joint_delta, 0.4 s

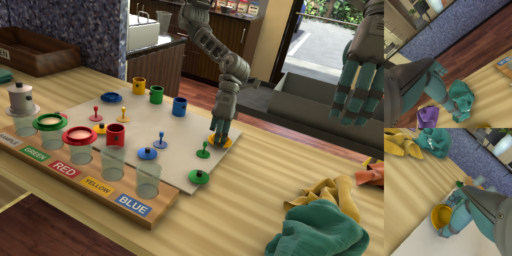R joints -6 21 -50 102 -20 -55 49, 340 -39 35, 0 -1 -100, 97 22 0, 71, tips 15 4 124, 24 90 126, 7 90 126, -10 40 66. L joints 61 50 -69 104 41 -70 56, 596 207 323, 0 0 -100, -100 0 0, 96, tips 15 12 123, 21 -106 124, 4 -106 125, -13 -107 122. Torso joints 548. Camera 1085 153 471, -81 -32 -49, -44 88 15

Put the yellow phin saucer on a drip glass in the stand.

R500499500495499504502491t500505500i500496500m500495500r500500500
